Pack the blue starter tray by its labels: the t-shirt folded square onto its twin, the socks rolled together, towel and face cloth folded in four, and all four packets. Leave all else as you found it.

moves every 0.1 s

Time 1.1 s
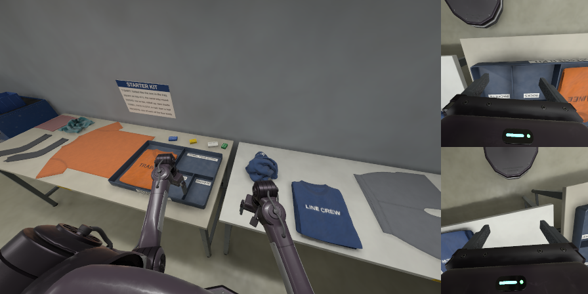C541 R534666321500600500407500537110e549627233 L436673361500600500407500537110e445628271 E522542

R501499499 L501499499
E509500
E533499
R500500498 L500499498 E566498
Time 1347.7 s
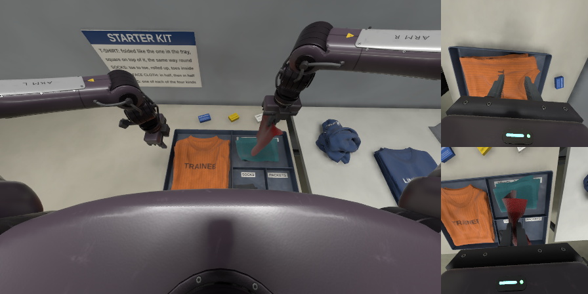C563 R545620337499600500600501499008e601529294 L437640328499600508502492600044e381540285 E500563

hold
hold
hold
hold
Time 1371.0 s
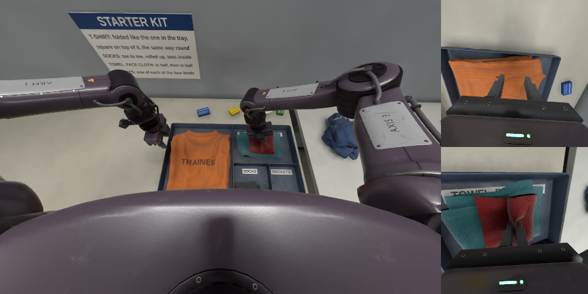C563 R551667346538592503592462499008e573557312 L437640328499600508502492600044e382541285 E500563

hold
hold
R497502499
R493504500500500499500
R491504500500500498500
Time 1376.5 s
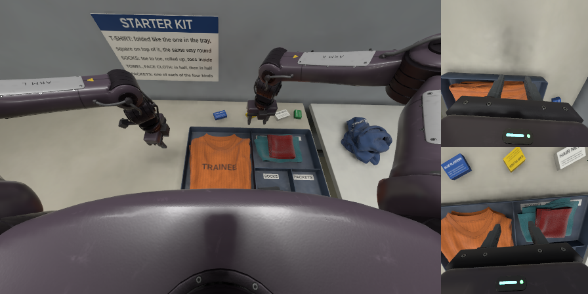C563 R539642355505600505600495500060e591541306 L438640328500600508502492600044e386540284 E500563

hold
hold
hold
hold
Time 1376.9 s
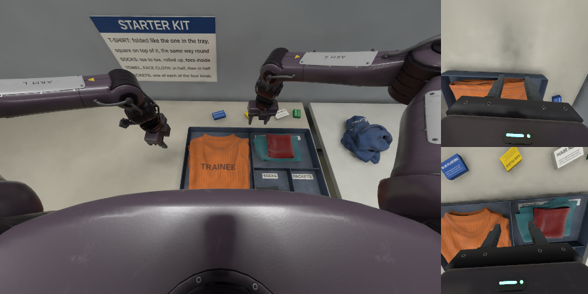C563 R538642355503600505600497500060e585541307 L437639328499600508502492600044e380540286 E500563

hold
hold
hold
hold
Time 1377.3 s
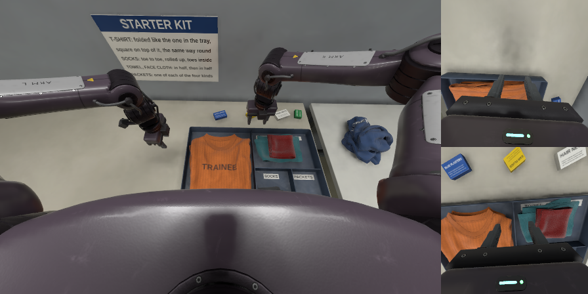C563 R538642355504600505600496500060e587541307 L437640328500600508502492600044e382540285 E500563

hold
hold
R500501499 L500501499
R499507499e497509502 L499508499e502508502
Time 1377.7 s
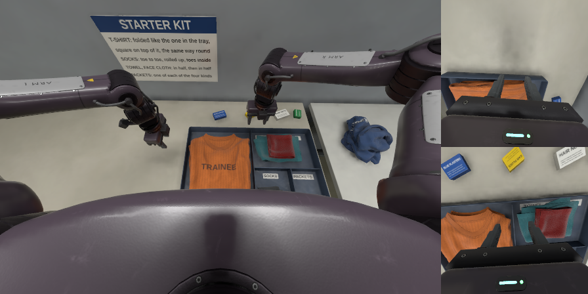C563 R538642355504600505600496500060e586541307 L437640328499600508502492600044e381540285 E500563

R500515499e498517501 L500515499e502516502
R500518499e498520501 L500517499e501520502
R501513499e498516501 L501513499e501515502
R501506499e498508501 L501507499e502507502
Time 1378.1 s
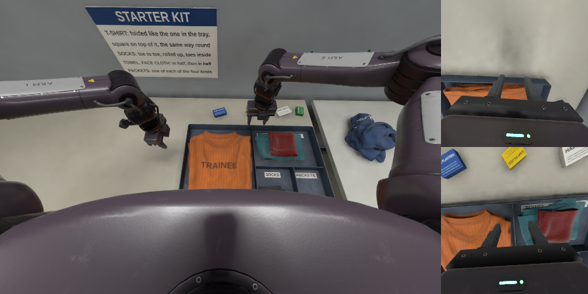C563 R538642355504600505600496500060e586541307 L437640328499600508502492600044e381541285 E500563

L501501498
hold
hold
hold
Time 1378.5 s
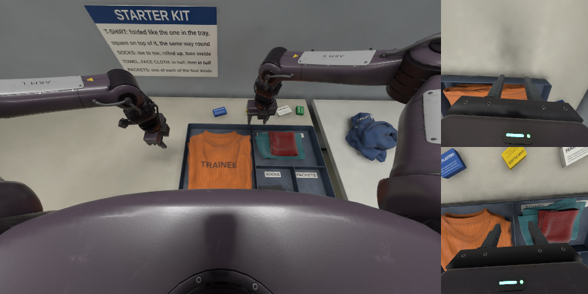C563 R538641355504600505600496500060e586541307 L437639328499600508502492600044e381540285 E500563

R509500504501498500504
R519500510503497501511
R529501517504495502500
R536502521505494502519
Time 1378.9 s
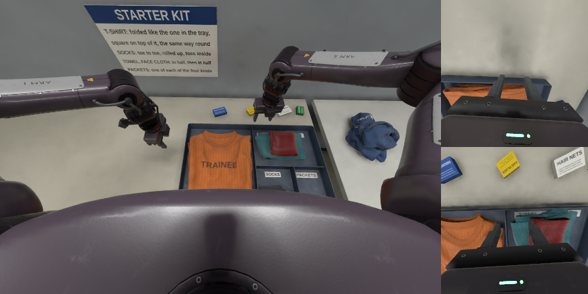C563 R547642361502600510600498506068e590541305 L437639328499600508502492600044e382540285 E500563

R538502523505493502500
R537503524506493502511
R535504524506493502500
R534506524506493502506
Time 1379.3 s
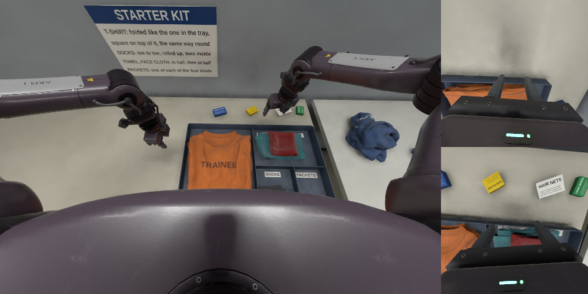C563 R563644372497598518599500516092e596542301 L437639328499600508502492600044e381540285 E500563

R533506524506493502500
R532507524506493501505
R531512524505493501500
R529516525506492502505
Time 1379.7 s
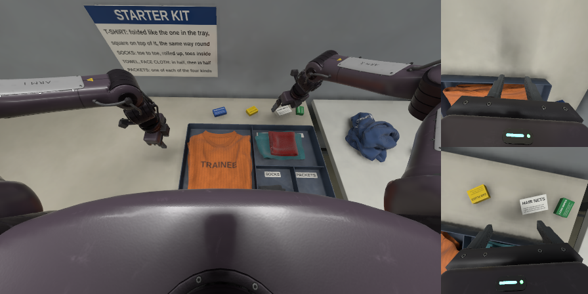C563 R577649384493597525596500527102e598546300 L437639328499600508502492600044e381540285 E500563

R528520525506492502500
R526522523506493501500
R520518519505494501500
R514513513504495501500
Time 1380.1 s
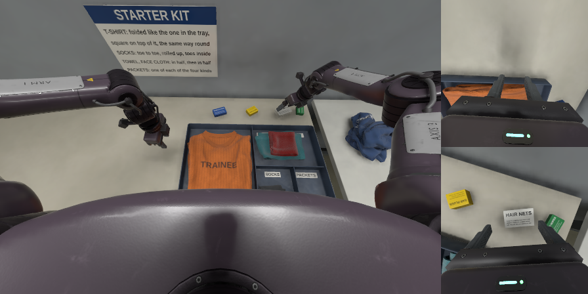C563 R587657393487594531593500537102e593554303 L437639328499600508502492600044e381540285 E500563

R506506506
R501501500501500500503
hold
hold
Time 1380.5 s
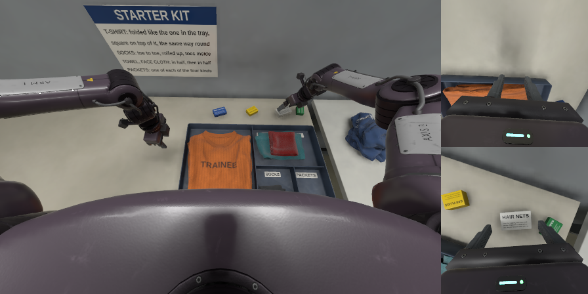C563 R588659395487594532592500538102e591557304 L437639328499600508502492600044e381540285 E500563

hold
R500499498500500500503
R500499498500500500503
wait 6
R499499499
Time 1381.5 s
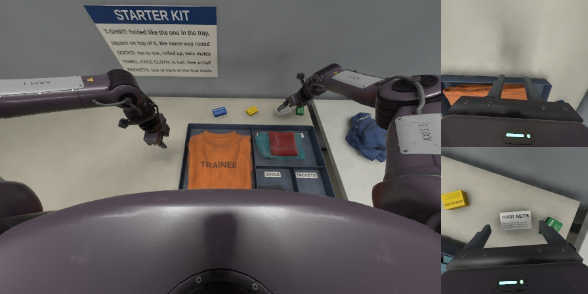C563 R588659395487594532592500538105e592557304 L437639328499600508502492600044e381540285 E500563

R498499499
hold
hold
hold
R499503499
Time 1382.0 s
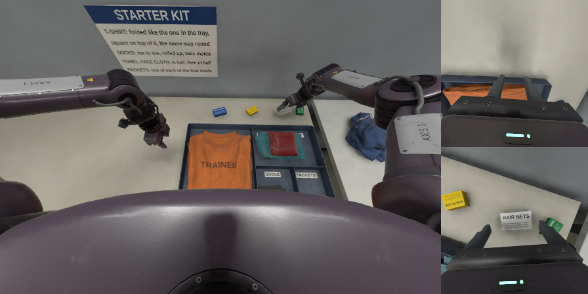C563 R588659395487594532592500538105e591557304 L437639328499600508502492600044e381540285 E500563

R499508500
R499514501
R499517503500501500500
R498519503
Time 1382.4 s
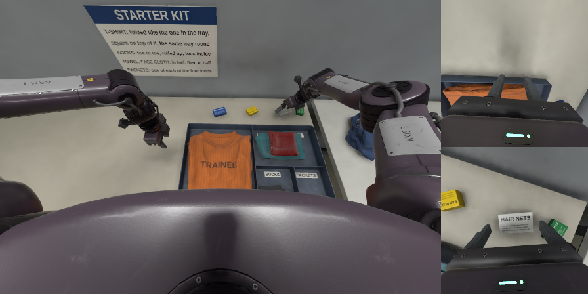C563 R587665396487594531593501538105e586563306 L437639328499600508502492600044e381540285 E500563

R499518503
R500514501
R499509500
R499503499
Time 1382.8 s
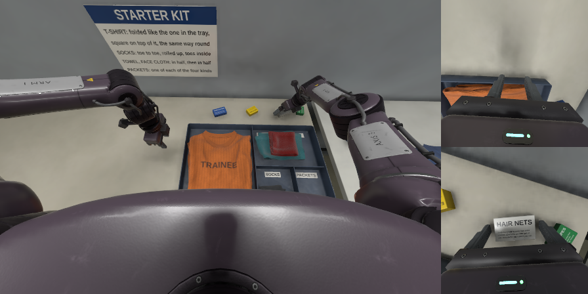C563 R587672398487594531593501538105e577572307 L437639328499600508502492600044e381540285 E500563

hold
R500498496
hold
R500498496500500500497
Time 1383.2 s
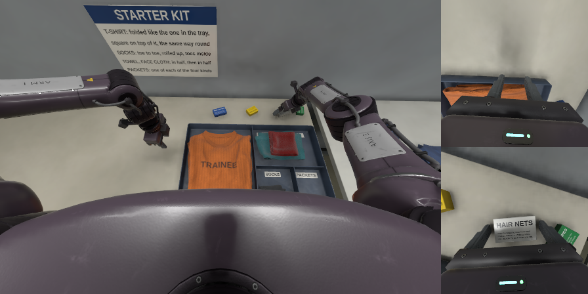C563 R587672398487594532593500538105e576573307 L437639328499600508502492600044e381540285 E500563

R499498497500500500496
hold
hold
R500498496501500500497
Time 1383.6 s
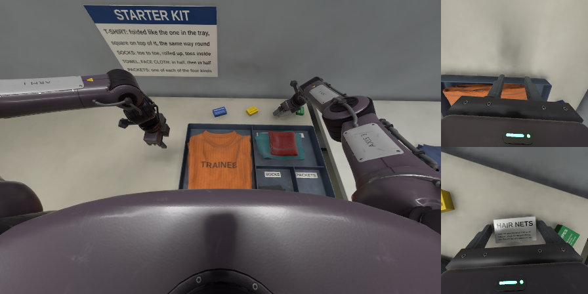C563 R587672398487594531593501538101e575574307 L437639328499600508502492600044e381540285 E500563

hold
R500498496500500500497
hold
R498498496500500500497
